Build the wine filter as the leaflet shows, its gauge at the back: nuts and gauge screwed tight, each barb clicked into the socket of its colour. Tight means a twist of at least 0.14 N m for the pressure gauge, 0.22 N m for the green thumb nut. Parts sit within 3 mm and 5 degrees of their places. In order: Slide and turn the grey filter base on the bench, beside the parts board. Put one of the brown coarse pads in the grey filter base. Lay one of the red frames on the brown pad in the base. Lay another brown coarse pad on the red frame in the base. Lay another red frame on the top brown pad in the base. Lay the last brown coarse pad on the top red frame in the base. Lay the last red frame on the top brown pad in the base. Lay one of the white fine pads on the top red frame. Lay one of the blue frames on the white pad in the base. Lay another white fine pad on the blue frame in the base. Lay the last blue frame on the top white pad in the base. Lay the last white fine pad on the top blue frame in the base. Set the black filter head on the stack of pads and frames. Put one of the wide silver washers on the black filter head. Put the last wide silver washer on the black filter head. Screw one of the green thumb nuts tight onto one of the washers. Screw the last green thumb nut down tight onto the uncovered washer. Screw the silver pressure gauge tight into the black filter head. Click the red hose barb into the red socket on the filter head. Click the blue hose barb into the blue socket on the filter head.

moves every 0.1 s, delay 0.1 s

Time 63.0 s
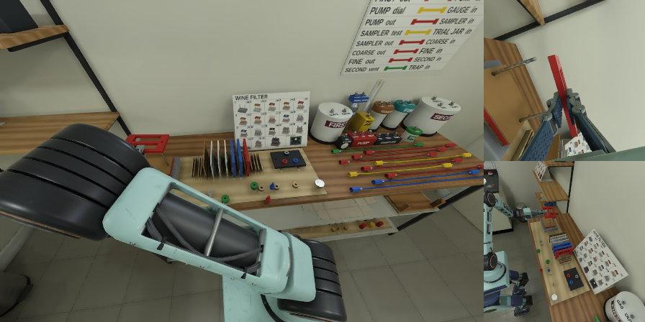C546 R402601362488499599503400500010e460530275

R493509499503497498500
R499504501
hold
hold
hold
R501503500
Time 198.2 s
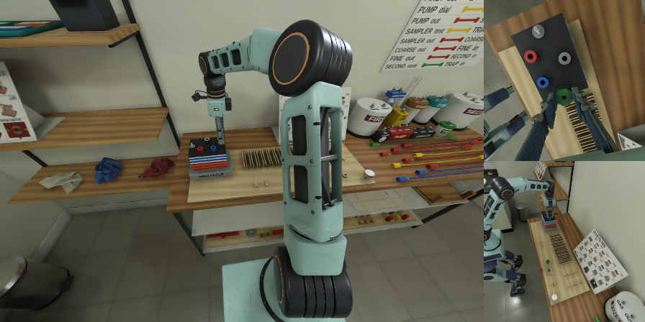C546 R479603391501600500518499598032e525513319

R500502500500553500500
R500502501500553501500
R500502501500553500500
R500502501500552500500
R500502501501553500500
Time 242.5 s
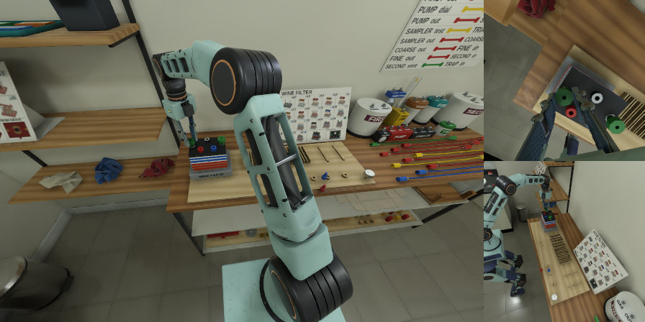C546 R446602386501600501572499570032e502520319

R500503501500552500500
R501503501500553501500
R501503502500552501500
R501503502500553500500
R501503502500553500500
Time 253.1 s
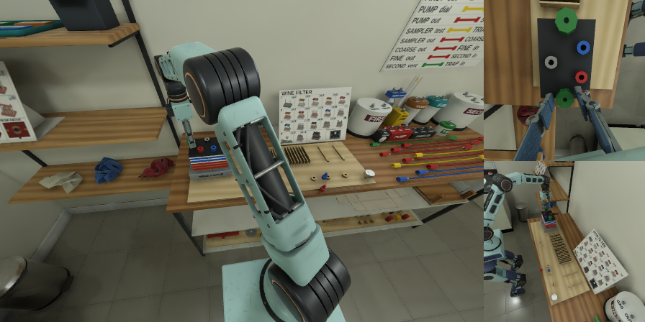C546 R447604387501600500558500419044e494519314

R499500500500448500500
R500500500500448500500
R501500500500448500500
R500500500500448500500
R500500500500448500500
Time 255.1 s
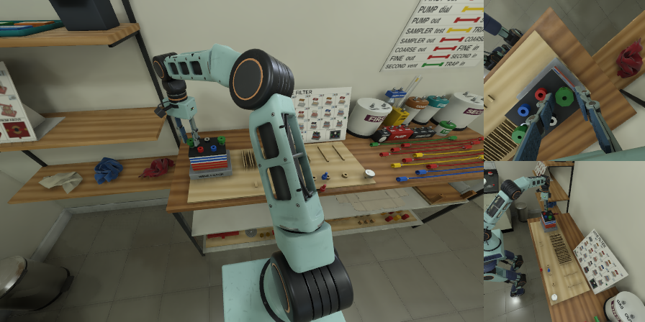C546 R447603387500600501401500516044e511524327

R500500499500452500500e509507509
R500500500500470500500
hold
R500500500500499500500
R500501500500500500460
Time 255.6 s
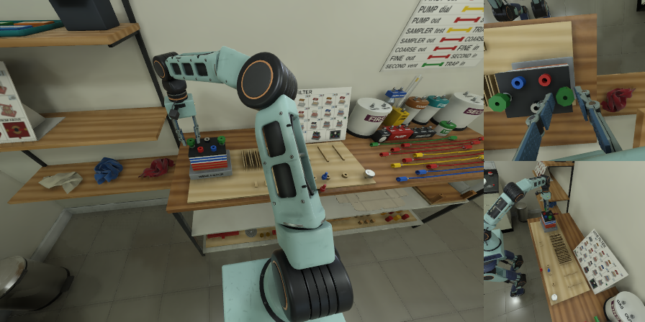C546 R447603387501600501405501470044e514526330

R500500500500500500460
R500500500500500500460
R501500500500500500466
hold
hold
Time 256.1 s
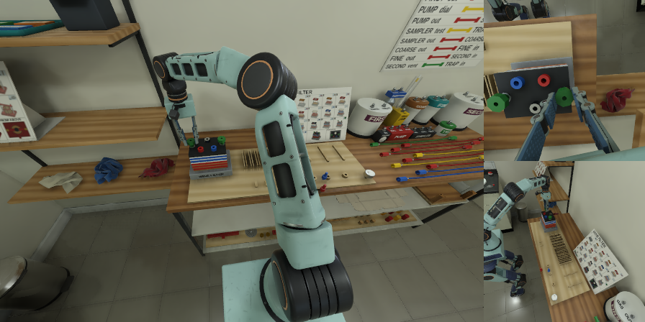C546 R446604386500600501405501470032e514526330

R501500500500504500500
R501500500500522500500
R501500500500542500500
R501500500500551500500
R501500500499551500500
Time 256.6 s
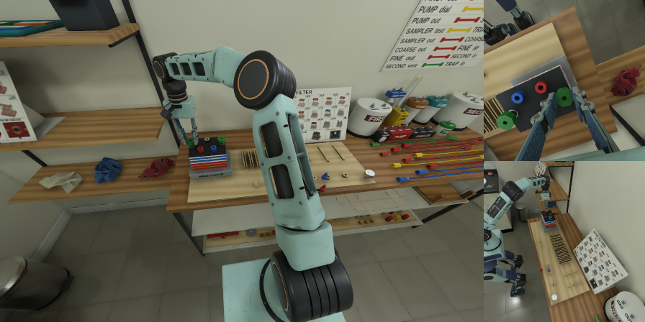C546 R446604386500600501402500521032e511524327

R501500500499552500500
R501500500500552500500
R501500500500552500500
R501500500499552501500
R500500501499552501500
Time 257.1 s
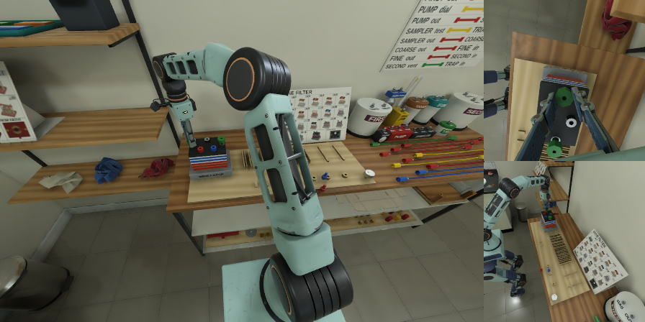C546 R447604386501600501464500593032e507521324

R500500501500552500500
R500501501500552500500
R500501501500552500500
R500501501500552500500
R500501501500552501500
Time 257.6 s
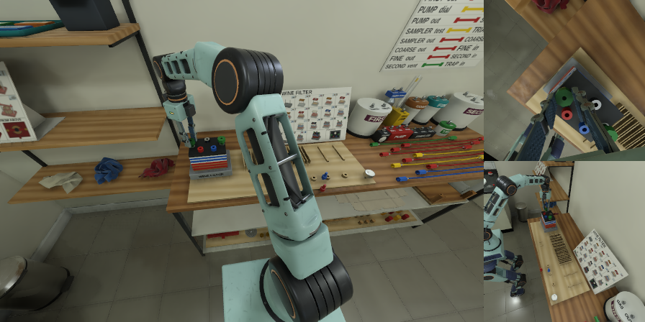C546 R446604386501600501557499582032e502520320

R500501501500551501500
R500501501500552501500
R501501501500552501500
R501501501500552501500
R501501501500552501500
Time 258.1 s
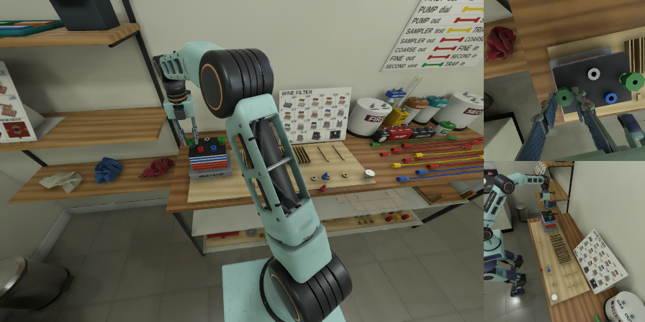C546 R446603386501600501600499499032e498519317

R501501502500553501500
R501501501500552501500
R501501501500552501500
R501502501500552501500
R501502501500552501500
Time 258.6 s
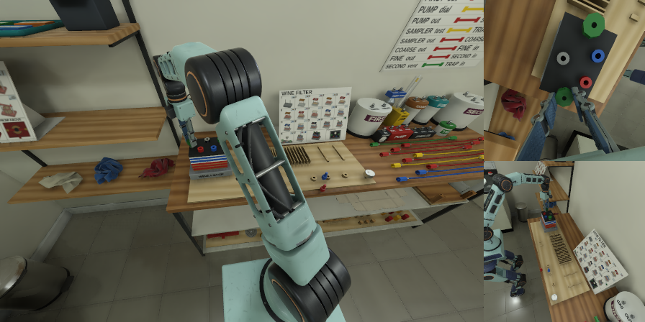C546 R446603386501600500554500416032e493520314

R502502501500552501500
R502502501500552501500e496499496
R502502501500552500500
R502502501500548500500
R501502501500530500500
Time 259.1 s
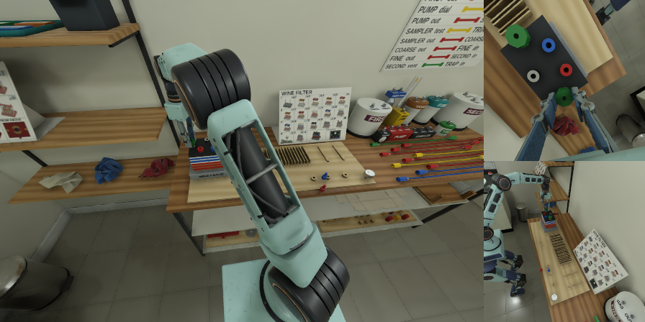C546 R446603386500600500462500408032e490520311

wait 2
R502502501500500500500
hold
R501502501500499500515
R501502501500499500512
hold
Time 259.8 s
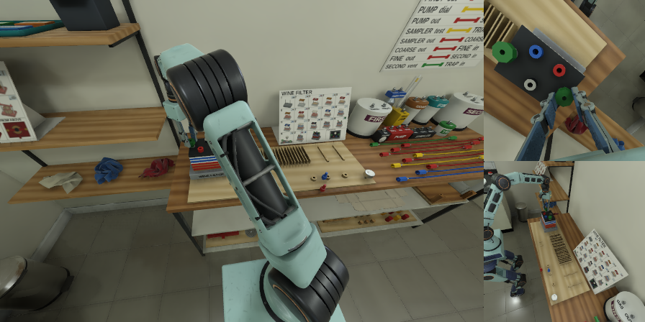C546 R446604387501600500453501412034e489520311

hold
R500500499500496500500
R500500499500478500500
R500500500500459500500
R500499500500450500500
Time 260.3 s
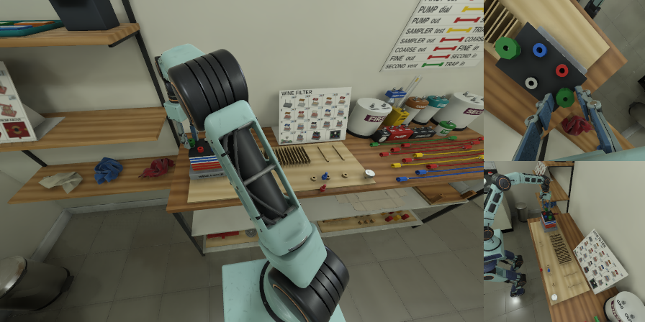C546 R447604386501600500475500403044e490520312

R500499500500448500500
R500500500500448500500
R500500500500449500500
R500500500500448501500
R500500500500448501500
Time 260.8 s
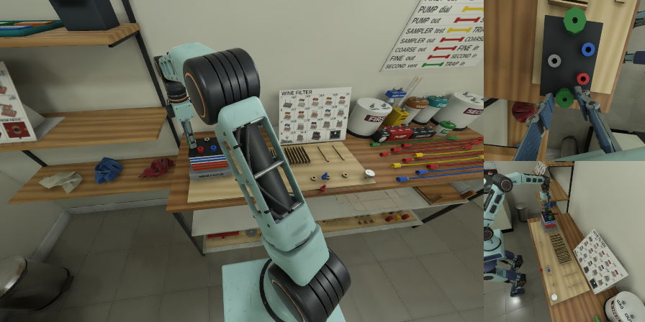C546 R447604387501600500566500425044e495519315

R500500500500448500500
R500500500501448500500
R500500500501448500500
R500500500500449500500
R500500500500448500500
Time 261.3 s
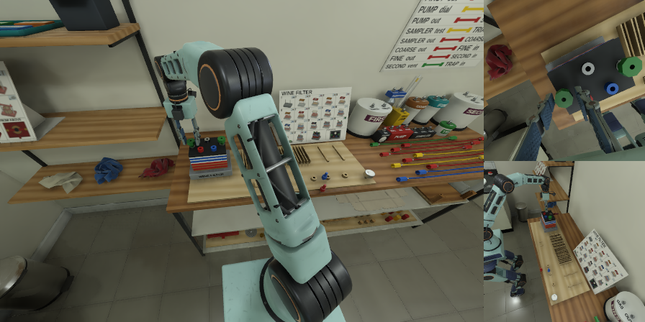C546 R446604387500600501599500514044e499519318

R500500500500449500500
R500500500500448500500
R500500500500448500500
R500500500500449500500
R500500500501449500500
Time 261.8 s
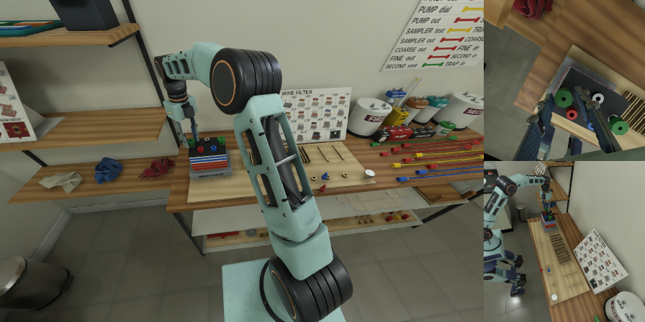C546 R447604387500600500544500590044e504520321

R500500500501449500500
R500500499500448500500
R500500500500449499500e510505509
R500500501501449500500
R500500500500448500500
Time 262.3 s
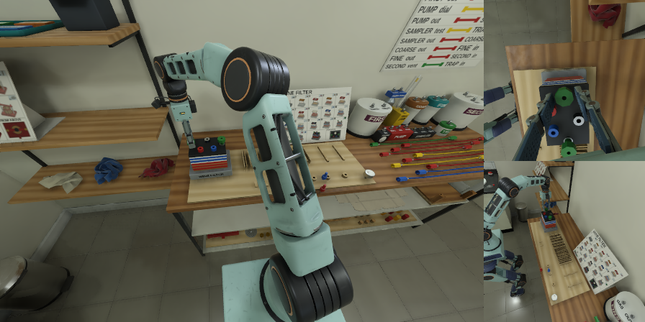C546 R446604387501600501450500587044e509522325

R500500499500447500500
R500500500500448500500
R501500500500449500500
R500500500500448500500
R500500500501452500500
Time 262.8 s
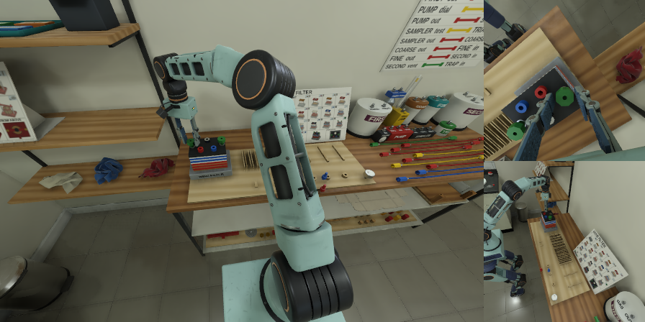C546 R447604387500600500400500506044e512525329

R500500500501471500500
R500500500500489500500
hold
R499500500500500500460
R500500500500501500460
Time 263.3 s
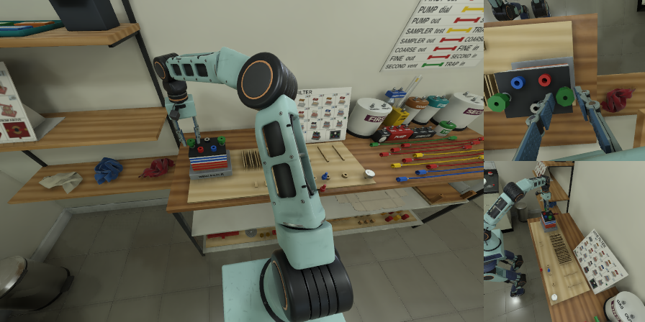C546 R447604387500600501405501470044e513526330

R500500500500501500460
hold
R501500500500500500500
hold
R501500500500504500500
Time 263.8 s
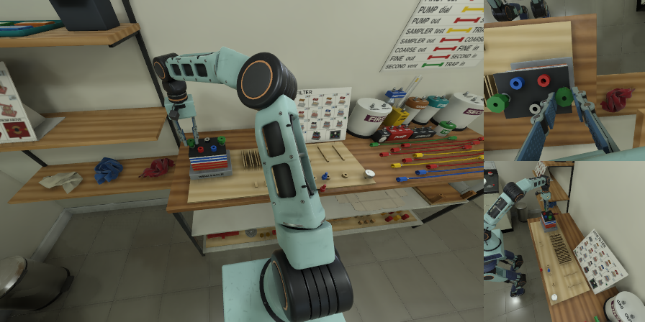C546 R446604386500600501405500470032e513526330

R501500500500522500500
R501500500500541500500
R501500500499551500500
R501500500499552500500
R501500500499552500500
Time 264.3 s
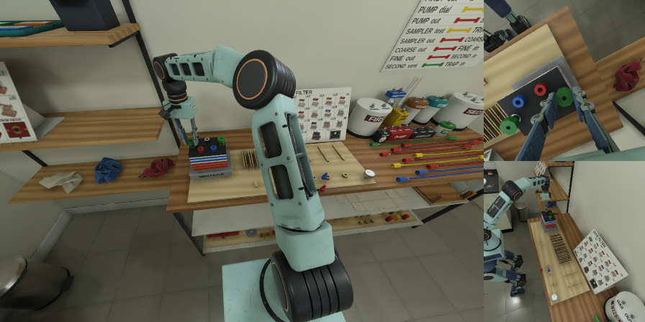C546 R446604386501600501405500531032e510523327

R501501500499552500500
R501501500499552500500
R501501500499552501500
R501501501500552501500
R500501501500552500500
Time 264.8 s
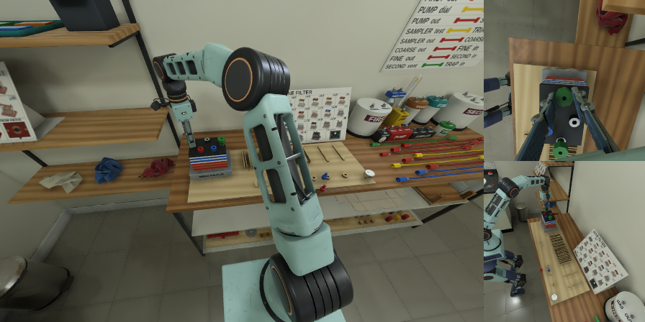C546 R447604386501600501473499596032e506521323

R500501501500552500500
R500501501500552500500
R501501501500552501500
R501501501500552501500
R500501501499552500500
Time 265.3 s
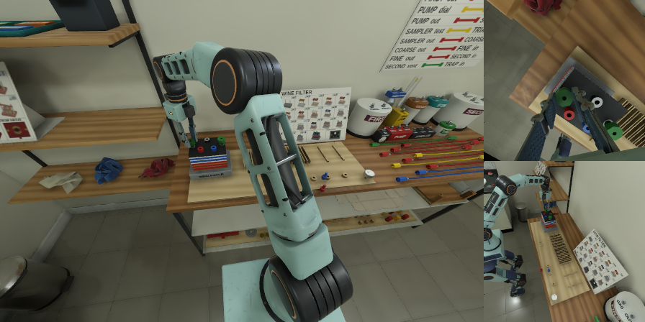C546 R446604386501600501565499576032e502520319

R500501501500552501500
R501501501500551501500
R501501501500552501500
R501502501500552501500e496500497
R501502501500552501500
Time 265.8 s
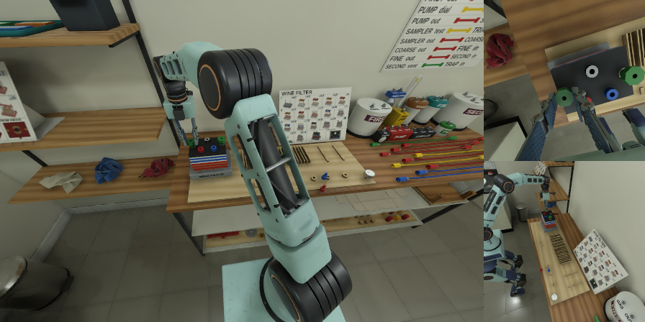C546 R446604386501600501599499489032e497519316

R501502501500553501500
R501502501500553501500
R501502501500552501500
R501502501500552501500
R501502501500551501500
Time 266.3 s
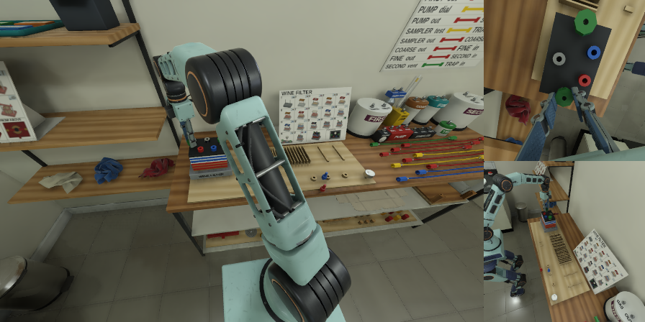C546 R446604386501600500545500411032e493520314

R501502501500552501500
R501502501500552501500
R501502501500548500500
R501502501500530500500
R501502501500511500500
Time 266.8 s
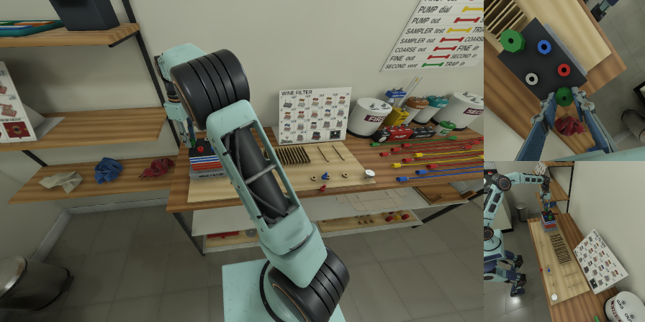C546 R446604386500600500457500410032e489520311

hold
hold
R501502501500499500514
R501502501500499500512
hold
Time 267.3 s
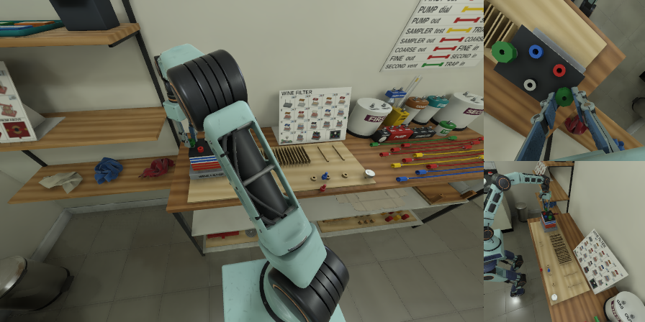C546 R447604387501600500453500412039e489520311

hold
R500500499500496500500
R500500499501478500500
R500500500501459500500
R500500500500450500500
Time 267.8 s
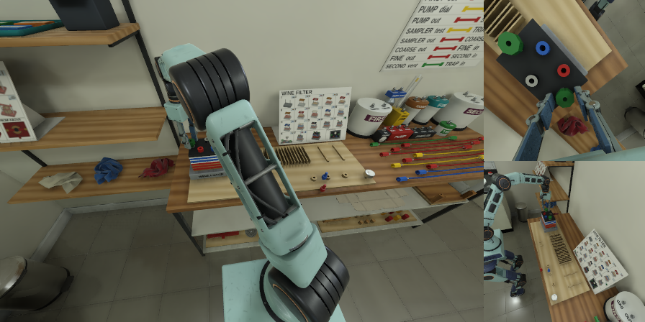C546 R447604386501600501483501401044e491519312

R500500500500448500500
R500500500500448500500
R500500500500448500500
R500500500500448500500
R500500500500448500500
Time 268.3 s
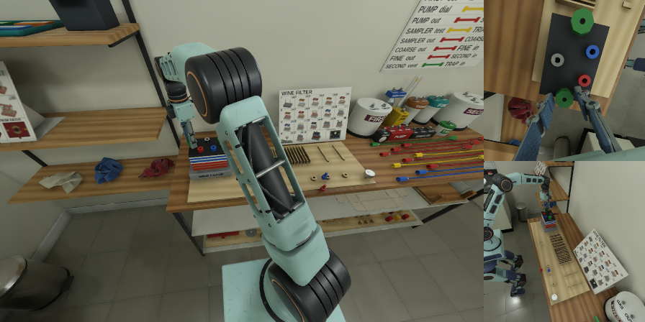C546 R447604386500600501573500432044e495519314

R500499500500449500500
R500500500500448500500
R500500500500448500500
R500500500500448500500
R500500500500448500500
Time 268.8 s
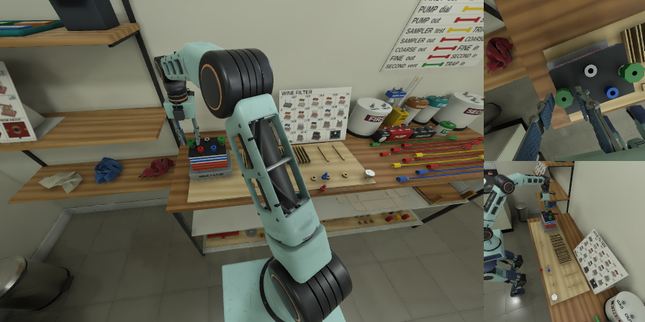C546 R447604387500600501597499522044e499519318

R500500500500448500500
R500500500500448500500
R500500500500448500500
R500500500500448500500
R500500500501449500500
